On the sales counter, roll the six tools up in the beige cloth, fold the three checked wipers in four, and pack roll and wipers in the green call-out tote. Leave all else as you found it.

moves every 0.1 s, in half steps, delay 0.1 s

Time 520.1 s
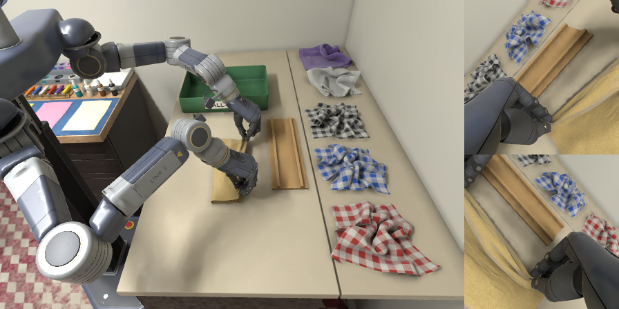C544 R496651375495600499597506522000t514538625i521550626m504550625r487547622l472548609e425613308 L501651424494600502405494530000t514459625i521449626m502450625r487453622l472451609e443611501

hold
hold
hold
hold
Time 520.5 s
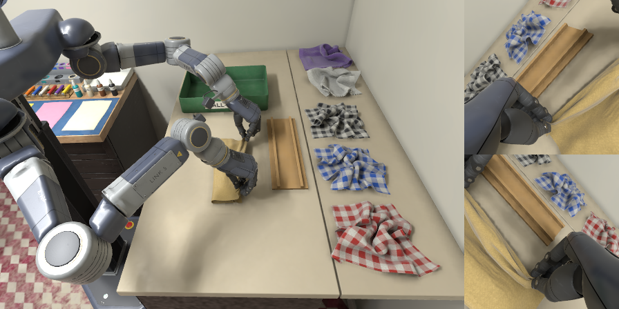C544 R496651375495600499597505522000t514538625i521550626m504550625r487547622l472548609e425613308 L501651424495600502405494530000t514459625i521449626m502450625r487453622l472451609e443611501

hold
hold
hold
hold
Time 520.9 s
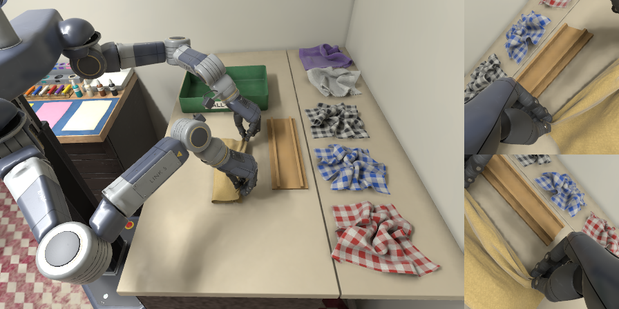C544 R496651375495600499597505522000t514538625i521550626m504550625r487547622l472548609e425613308 L501651424495600502405494530000t514459625i521449626m502450625r487453622l472451609e443611501

hold
R496500500500500496500 L498500502500500496500
R496504500500502492500 L498502502498498492500
R496508500502502488500 L496506502496498488500
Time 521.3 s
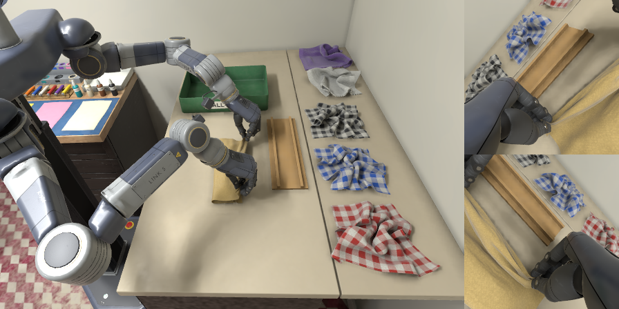C544 R495651375497600499598503521000t514538625i521550626m504550625r487547622l472548609e424614308 L501651424498600501404497529000t514459625i521449626m502450625r487453622l472451609e443612502

R496510500503504482500 L496510502495498484500
R496512500503504478500 L496514500493496478500
R496514498505504474500 L496514502493496476500e481526517
R494514500505504476500 L496514502493496478500e481524515
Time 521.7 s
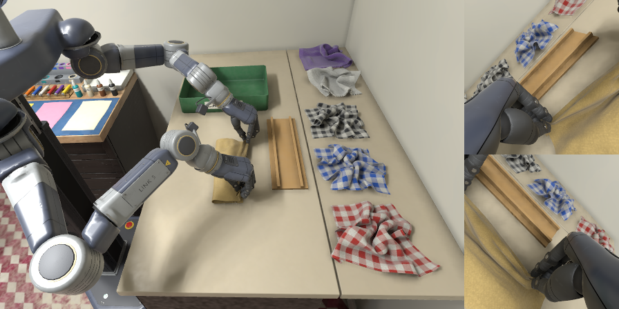C544 R496654375514599502597486518000t514538625i521550626m504550625r487547622l472548609e418620305 L502654424513599497405514527000t513459625i521449626m502450625r487453622l472451609e439617506

R494512500503504480500 L496512502495496480500
R496508500503502486500 L496508502497498486500
R498504500502500490500 L496504500496500492500
R498502500 L498502500498500496500
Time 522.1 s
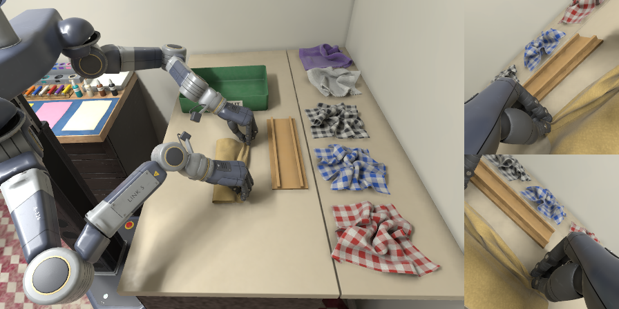C544 R495656375524597504596475516000t514538625i521550626m504550625r487547622l472548609e413625304 L502656424524597494406524525000t513459625i521449626m502450625r487453622l472451609e436621507

hold
hold
hold
hold
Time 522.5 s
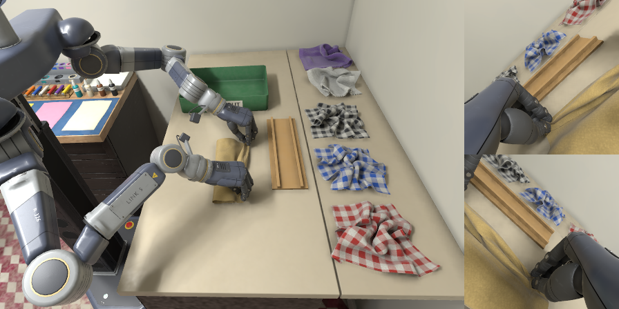C544 R495656375526597504595474516000t514538625i521550626m504550625r487547622l472548609e412627304 L502656424525597494406526524000t513459625i521449626m502450625r487453622l472451609e435622508

hold
hold
L500500502
hold
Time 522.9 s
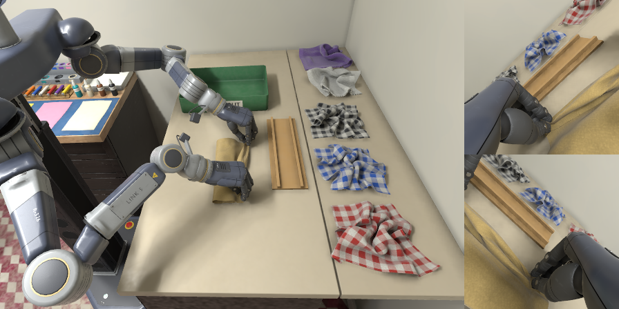C544 R495656375525597504595474516000t514538625i521550626m504550625r487547622l472548609e412627304 L502656424525597494406526524000t513459625i521449626m502450625r487453622l472451609e435622508

hold
hold
hold
R500500500t505535482i497481491m501492496r500503500l500503500 Lt506465482i497520491m503507496r500498500l500498500
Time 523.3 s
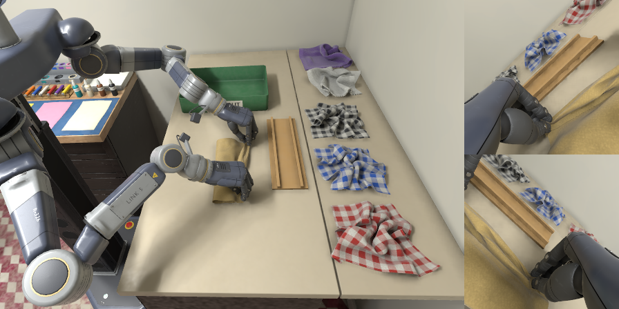C544 R495656375525597504595474516000t514538625i521550626m504550625r487547622l472548609e412627304 L502656424525597494406526524000t513459625i521449626m502450625r487453622l472451609e435622508

R502500500t503515493i499497497m501504499r500508500l498511501 L500498500t503486493i499502498m502497498r500492500l499490501
R504500500t501492499i499513501m501512500r499518500l499523501e508492500 L502498500t502510499i499488499m500484500r499482500l499483501
R504498500t501485500i500517501m500517501r499521501l500518500 L502498500t501517500i499483500m500486500r500481500l500482500
R504496500t501482500i499519499m500517500r501514500l501510499 L502496500t501521501i499483499m500484501l501489499
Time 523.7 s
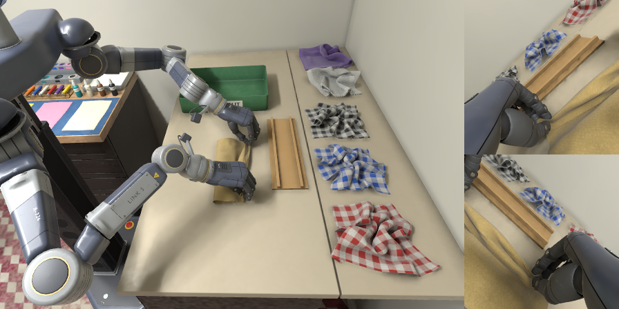C544 R496656375525597504595474516004t515538623i521556626m504558625r487558622l471564611e413626304 L502656424525597494406525524003t515460623i521443625m503441625r487441622l471439610e436622507

R504496502t500487501i500511499m500510500r501507500l502505499 L502496500t500513501i500489500m501492501r501492500l501493499
R502498502t500492500i500504499m500503500r501502499 L502498500t500504500i500497500m500497500l501496499
R504500500 L504498500
R504500500i500499500m500499500 L504498500t500499500
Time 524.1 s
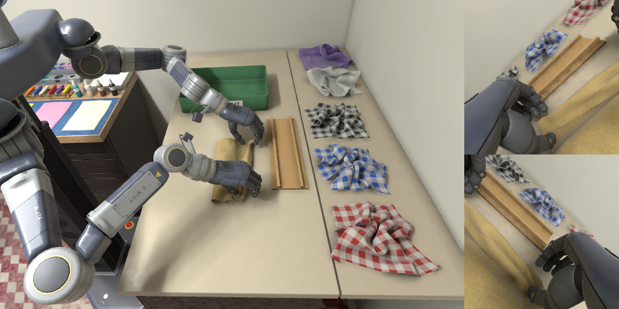C544 R498656375525597504595474516032t515523624i521570625m504570625r488569621l473572609e414625304 L504656424525597494406525524032t515477624i521430626m504430625r488430622l473429609e436621507

R504500500 L502498498l500499500
R508500498 L504496498
R512500498t500499501 L506496500
R516500499t500500501 L508498500
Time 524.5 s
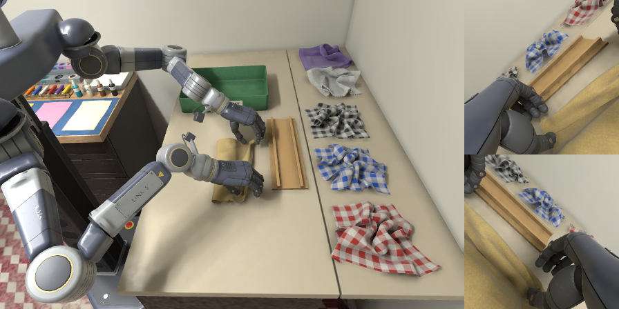C544 R499656375525597504595474516033t515521624i521570625m504569625r488570621l473572609e415625305 L505655424525597494406526524031t515476624i521430626m504430625r488430622l473428609e436621507

R520500499t499501501 L512500500
R522500497 L514500501
R520500497t499502500 L514498501e506492494
R520500497 L516498501e506490494
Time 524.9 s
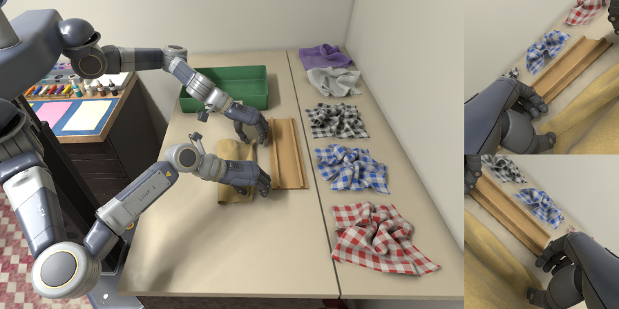C544 R504655374525597504595475516032t515522625i521570625m504569625r488570621l473572609e417624306 L508655424525597494406525524031t515476624i521430626m504430625r488430622l473428609e437621506

R520500499 L514498501
R520500499t500501500 L514498503
R520500497t500501500 L514498501
R516500499t500501500 L512500500
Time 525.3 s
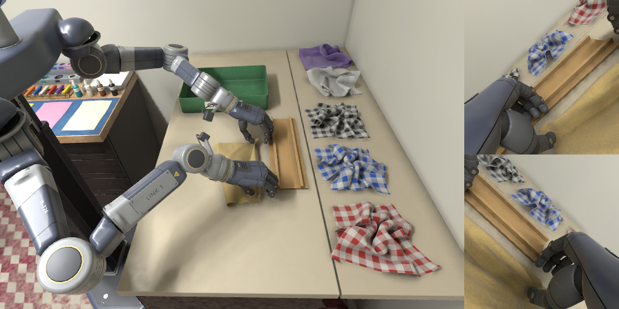C544 R510656374525597504595474516031t515524625i521570625m504569625r488570621l473572609e420623308 L512655424525597494406525524031t515476624i521430626m504430625r488430622l473428609e438619505

R510500498 L506500500
R504500498 L502498500
R500500500
hold
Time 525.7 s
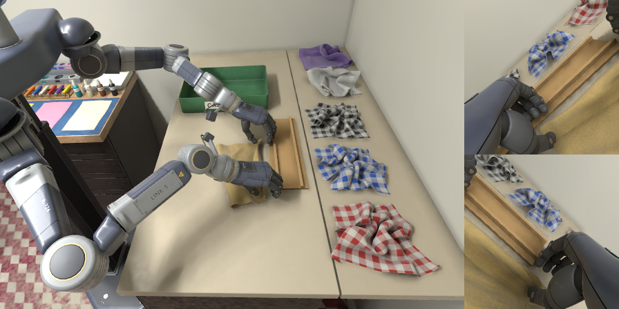C544 R511656373525597504595474516030t515525624i521570625m504569625r488570621l473572609e420623308 L513655424525597494406525524031t515476624i521430626m504430625r488430622l473428609e439619504

hold
L498500502
hold
hold
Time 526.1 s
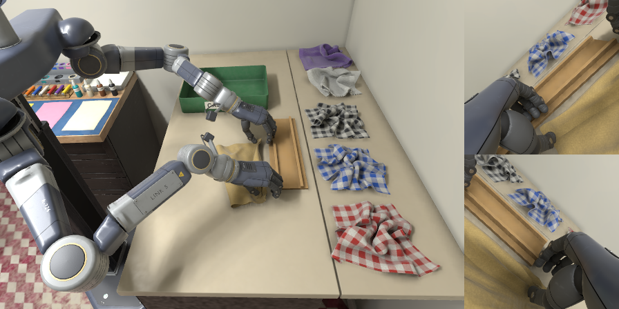C544 R511656373525597504595474516030t515525624i521570625m504569625r488570621l473572609e420623308 L513655424525597494406526524031t515476624i521430626m504430625r488430622l473428609e439619504

hold
hold
hold
R498496500 L498494502
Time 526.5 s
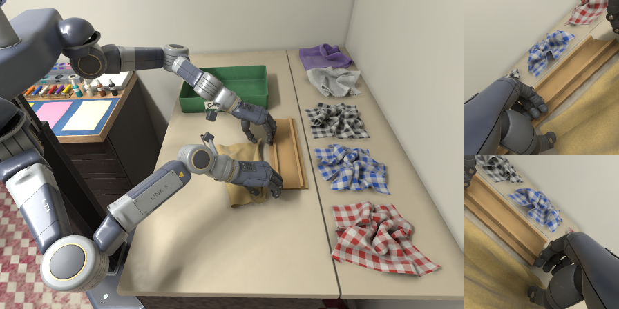C544 R511656373525597504595474516030t515525624i521570625m504569625r488570621l473572609e420623308 L513655424525597494406526524031t515476624i521430626m504430625r488430622l473428609e439619504

R498492500t499499500 L498490502
R498484498 L498482504
R496478496t500499500e506480496 L496476506
R492472494 L494470512
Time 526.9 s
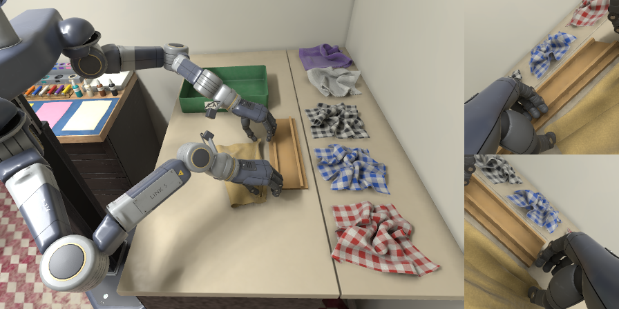C544 R511653373525597504595474516030t514524624i521570625m504569625r488570621l473572609e420622308 L513653425525597494406526524031t515476624i521430626m504430625r488430622l473428609e439618505

R490468490500500502500t501500500 L491468518502500502500
R487468483498500506500 L487470528502502506500e495472520
R483470479498498508500 L485472533502502508500
R479470473500496508500 L483472537502502510500
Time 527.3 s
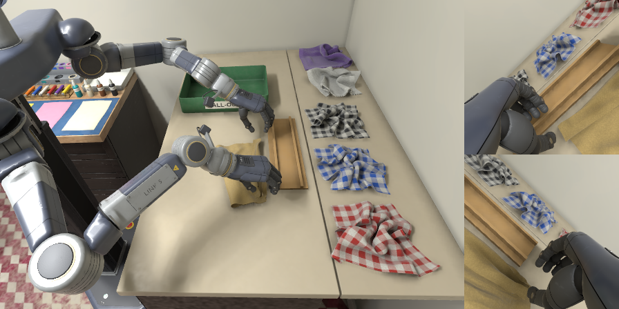C544 R509647370523597503596477517031t515524625i521570625m504569625r488570621l473572609e420617306 L511646430522597494406523525031t515476624i521430626m504431625r488430622l473428609e438614508

R477472467500496510500 L480474541504504510500
R475472467498496512500 L480474543504504510500
R475472469498498512500 L480474541504502510500
R479476473498498510500 L483478537502502510500
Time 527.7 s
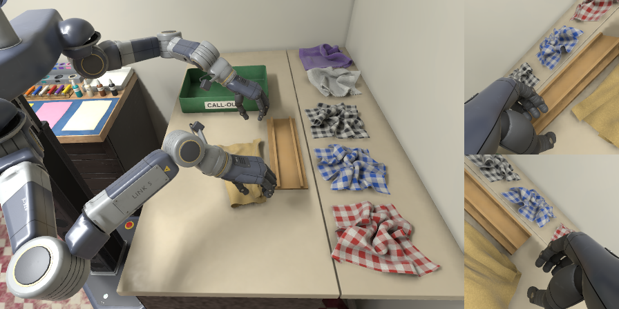C544 R503640362514599503597486520031t515524625i521570625m504569625r488570621l473572609e416611301 L506640440513599497405514528031t515476624i521430626m504431625r488430622l473428609e434609515

R483480477498498508500e492478490 L487482532502502508500e487482518
R489486484500498506500 L489486524502502506500
R492492490500498504500 L491492514
R494496496 L496496506
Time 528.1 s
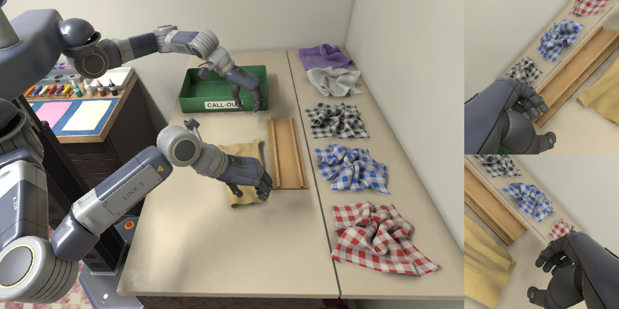C544 R501637358509600502597490521031t515524625i521570625m504569625r488570621l473572609e414608299 L504637445509600497405509529031t515476624i521430626m504431625r488430622l473428609e431606518

hold
R498498500
hold
Rt500498500i500502500m500502500r500502500l500502500 Lt500502500i500498500m500498500r500498500l500498500
R500502504 L500500496
R502506510500500502500 L502504490502500502500
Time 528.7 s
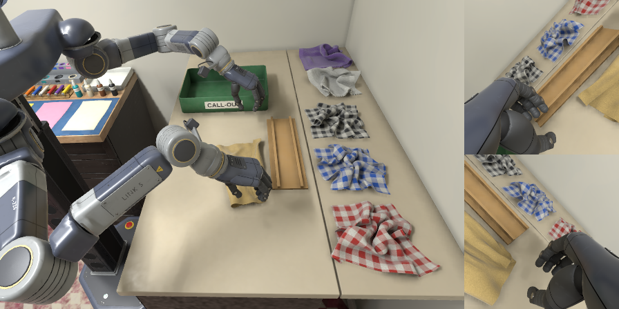C544 R500637358509600502597491521032t515523625i521570625m504570625r488571621l473573609e414608299 L504637445509600497405509529032t515477624i521430626m504430625r488429622l473427609e431606519

R505512516 L505512482
R509516520498500504500 L505516472500498504500
R511522526498500506500 L507520464502496504500
R515524533 L510524460502498504500
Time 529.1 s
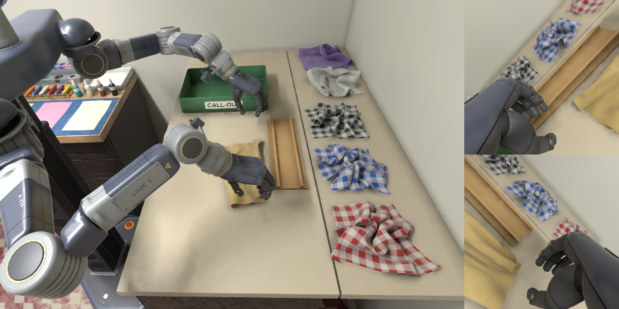C544 R502640362506600501597494522035t515522625i521572625m504571625r488572621l473574609e417608301 L506640440506600498404506528034t515478624i521429626m504429625r488428622l473426609e434607515

R515526535500500504500 L510526458502498504500
R515528535498500506500 L510524458502496506500e525500463
R515526533498500506500 L510524460e526500459
R513524531500500504500 L509524462502498504500e521502463
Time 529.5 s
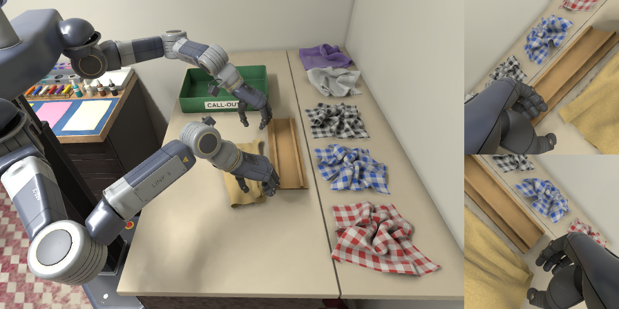C544 R506647369502600500598499522035t515522625i521572625m504571625r488572621l473574609e424609307 L508646431502600500404502526034t515478624i521429626m504429625r488428622l473426609e440607507

R509522524500500502500 L507524468500498504500
R505520518498500502500 L505520474500498502500
R502518510e510500510 L501518484
R500516504 L498518492500500500500
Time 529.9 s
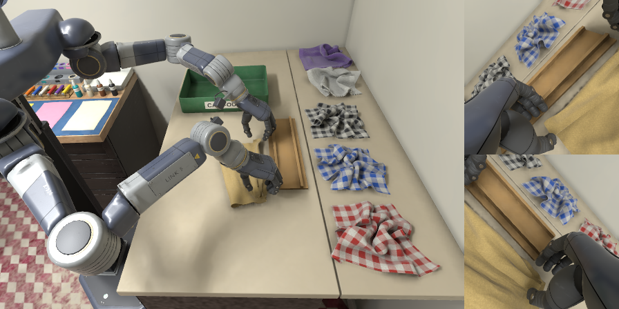C544 R508652374499600499598501522035t515522625i521572625m504571625r488572621l473574609e428611311 L510651424499600500403499525034t515478624i521429626m504429625r488428622l473426609e444608499

R498514502 L500516498
R498514502 L498514498500500500500
R498512502 L498514500
R498510500 L498512500
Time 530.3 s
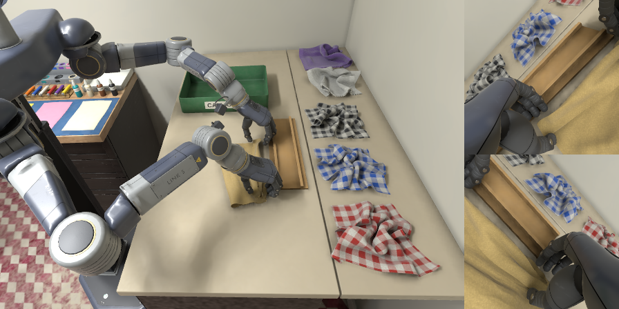C544 R508656374499600499598501522035t515522625i521572625m504571625r488572621l473574609e428612312 L510656423499600500403499525034t515478624i521429626m504429625r488428622l473426609e445611498

R498506500 L498506502
R496502500 L498504502
hold
R498500500
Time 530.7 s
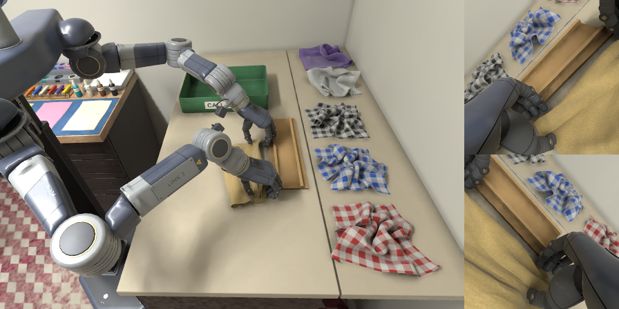C544 R508657374499600499598501522035t515522625i521572625m504571625r488572621l473574609e428613312 L510657424499600500403499525034t515478624i521429626m504429625r488428622l473426609e444611498

hold
hold
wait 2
R498500500 L496500500
R498502500 L496502500
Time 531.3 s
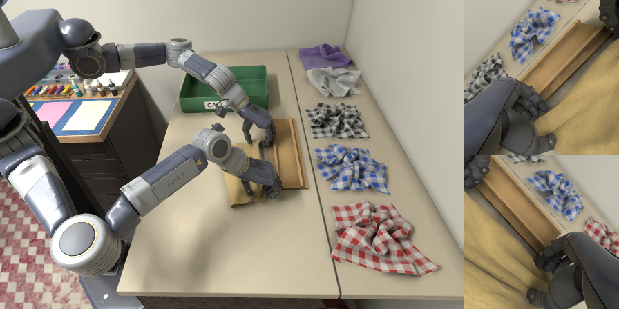C544 R508657374499600499598501522035t515522625i521572625m504571625r488572621l473574609e428613312 L510657424499600500403499525034t515478624i521429626m504429625r488428622l473426609e444612498

L498502500
R498502502 L498502500
R498504502 L498502500
Rt500501500 L498504502
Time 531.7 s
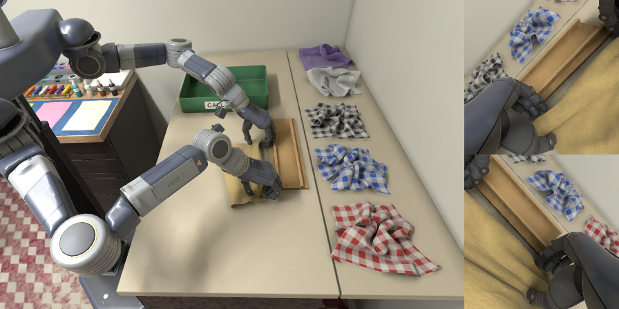C544 R508658374499600499598501522035t515522625i521572625m504571625r488572621l473574609e428613312 L510658424499600500403499525034t515478624i521429626m504429625r488428622l473426609e444612498

R498504500
hold
hold
R498504500t500505500i500496500m500495500r500495500l500496500 Lt500494500i500506500m500505500r500506500l500506500
R496504500 L496504502
